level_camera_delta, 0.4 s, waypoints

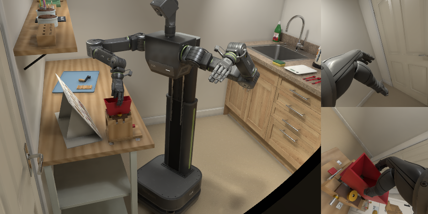R -209 706 1386, -20 98 -6, 31 0 -95, 55, tips 13 4 104, 20 71 105, 5 71 105, -8 34 48, -18 34 44. L 226 474 1152, -56 79 -27, 17 42 89, 81, tips 13 10 103, 18 -89 104, 3 -90 105, -11 -90 102, -24 -88 86. Base. Camera 924, 1 47 88, 100 -2 0

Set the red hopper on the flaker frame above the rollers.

R500504500500500500485t501524498i499488499m500488498r500500500l500500500 L500500500 B500500500
